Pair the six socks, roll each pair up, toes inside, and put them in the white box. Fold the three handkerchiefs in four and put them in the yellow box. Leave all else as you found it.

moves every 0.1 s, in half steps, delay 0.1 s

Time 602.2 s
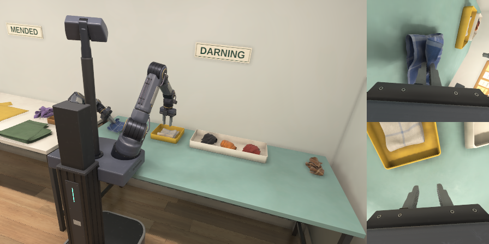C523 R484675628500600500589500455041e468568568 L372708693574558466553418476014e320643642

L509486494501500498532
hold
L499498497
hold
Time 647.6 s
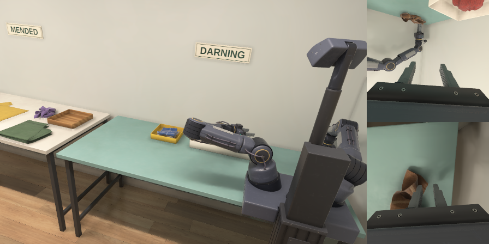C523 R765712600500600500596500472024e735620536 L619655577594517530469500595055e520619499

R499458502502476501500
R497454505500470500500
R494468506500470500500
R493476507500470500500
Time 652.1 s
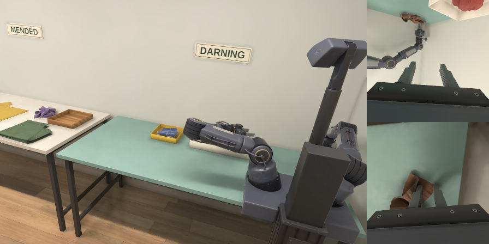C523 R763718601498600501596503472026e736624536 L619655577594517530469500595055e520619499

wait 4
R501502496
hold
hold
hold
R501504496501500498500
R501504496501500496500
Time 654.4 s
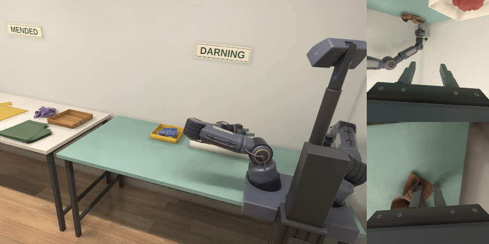C523 R762718601500600501596500472020e734623537 L619655577594517530469500595055e520619499

R494504498
R494504498
R494504498502498501500
R494504498
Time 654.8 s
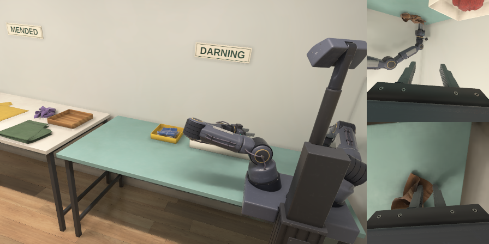C523 R762718602500600500596500472020e734624537 L619655577594517530469500595055e520619499

R494504498500500500497
R494506498
R494504498500500500497
hold
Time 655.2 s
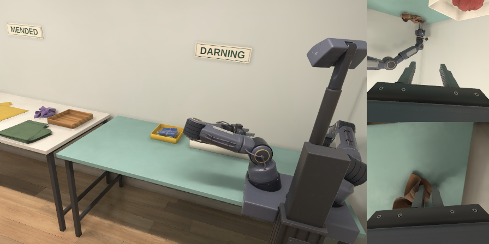C523 R761718602500600501596500472015e733623537 L619655577594517530469500595055e520619499

R499504497501500503497
hold
R499504497500500500497
R499504497500500500500
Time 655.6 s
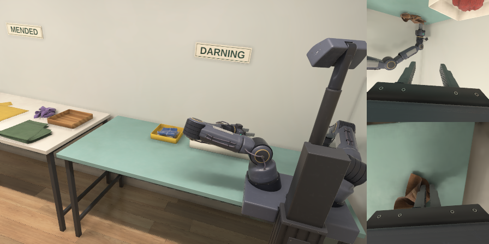C523 R760718602499600501596501472008e733623537 L619655577594517530469500595055e520619499

hold
hold
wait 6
R502502497
R508502495
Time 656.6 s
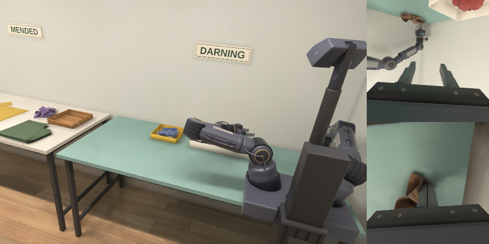C523 R760718602500600501596501472000e733623537 L619655577594517530469500595055e520619499

R512502493
R514502493
R514502493
R514502493
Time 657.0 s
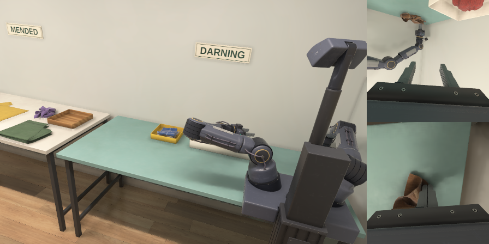C523 R762718602499600501596501472000e734624537 L619655577594517530469500595055e520619499

R514502493
R514502493
R514502493
R514502493
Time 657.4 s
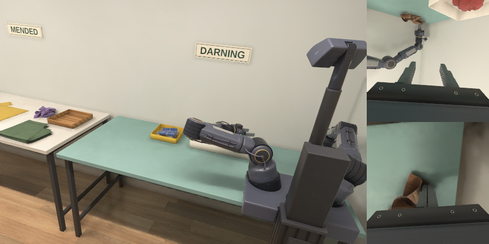C523 R765718601499600501596501472000e736624536 L619655577594517530469500595055e520619499

R513502494
hold
hold
hold
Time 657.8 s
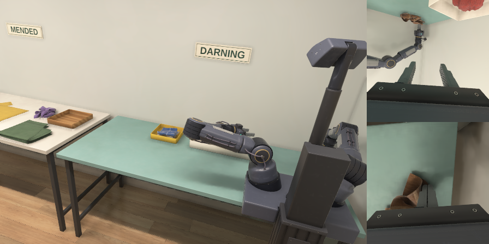C523 R767718600499600501596501472000e737625536 L619655577594517530469500595055e520619499

R502482497498500499500
R503468495
R502472497
R499488497
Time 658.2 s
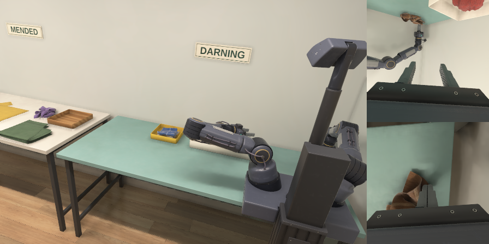C523 R768714600500600500596500472000e737623536 L619655577594517530469500595055e520619499

hold
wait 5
R498500499
hold
hold
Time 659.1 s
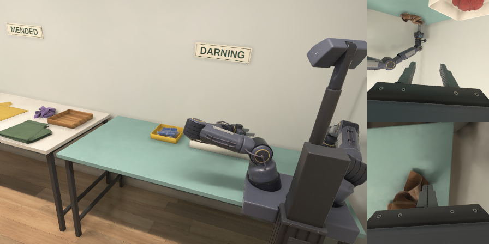C523 R767713600500600500596500472000e737622535 L619655577594517530469500595055e520619499

hold
R502480497500514500524
R504462498500528500500
R503458499501536498500
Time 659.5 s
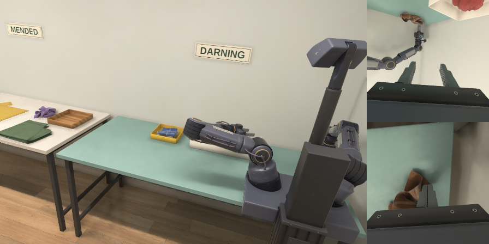C523 R767712600500600500595500469000e736621535 L619655577594517530469500595055e520619499

R502468497501536498500
R499482497500536500500
R501490498500536500500
R501498498500536500500
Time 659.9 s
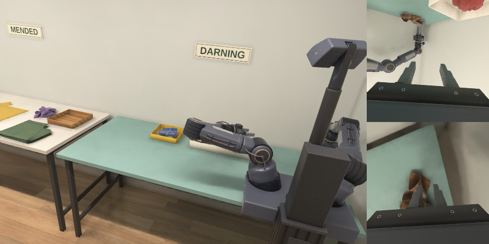C523 R768706600501600500584500445024e735617535 L619655577594517530469500595055e520619499

R502498497500536500500
R499498497500536500500
R499498497500536500500
R499498497500536500500
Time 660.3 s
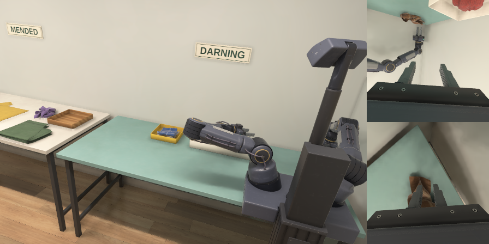C523 R768705600501600500567499426024e734617535 L619655577594517530469500595055e520619499

R501498498502536501500
R501498498502536501500
R502498497500536500500
R499498497500536500500
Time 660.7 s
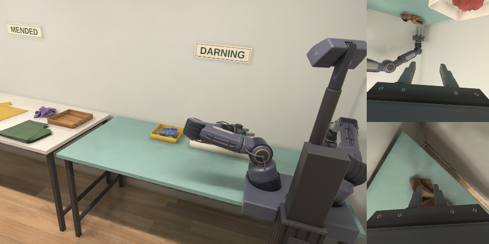C523 R768705600500600500545500411024e733617536 L619655577594517530469500595055e520619499

R499498497500536500500
R499496497500536500500
R499498497500536500500
R499498497500536500500
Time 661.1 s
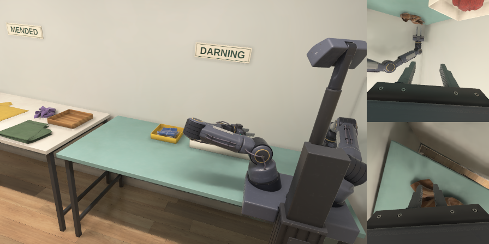C523 R768705600501600500520500402024e732617536 L619655577594517530469500595055e520619499

R502498497500536500500
R501498498502534501500
R501498498502534501500
R501498498500536500500
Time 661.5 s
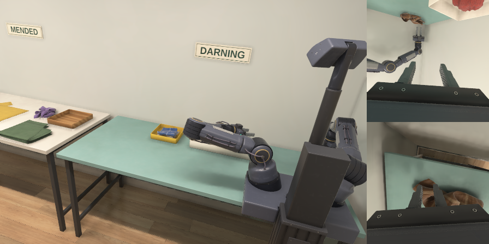C523 R768705600500600500494500400024e732617536 L619655577594517530469500595055e520619499

R499498497500534500500
R499500497500520500500
hold
hold
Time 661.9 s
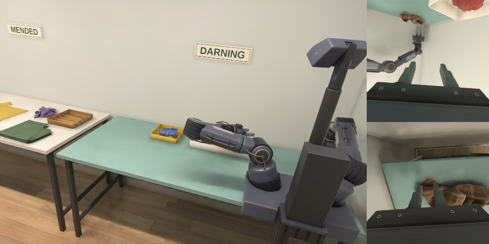C523 R768705600500600500473500404024e731617537 L619655577594517530469500595055e520619499

hold
R499510497
R499522497
R498528496
R499528497
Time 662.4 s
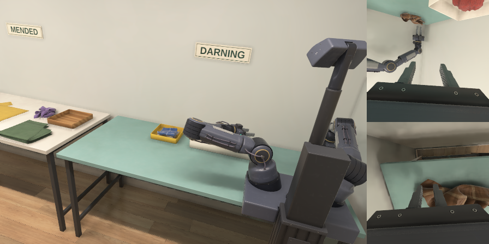C523 R768707600500600500473500404024e731618537 L619655577594517530469500595055e520619499

R499528497
R499528497502502501500
R497526498
R497524498
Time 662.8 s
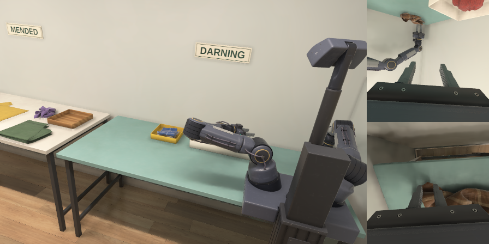C523 R767713600500600500472500404024e731622538 L619655577594517530469500595055e520619499

R497516498
hold
hold
R501498498
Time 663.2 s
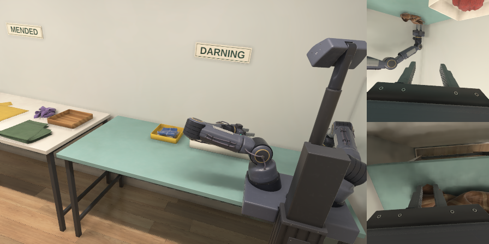C523 R767717600500600500472500404024e732624538 L619655577594517530469500595055e520619499

R501500498
R501504498
R501506498
R501506498
R499506497
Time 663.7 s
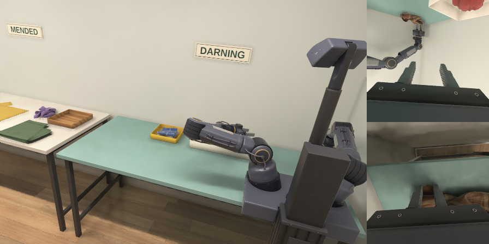C523 R767718600500600500472500404024e732625538 L619655577594517530469500595055e520619499

hold
hold
hold
hold
R499506497500500500497
R499506497500500500508
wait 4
R499504497
hold
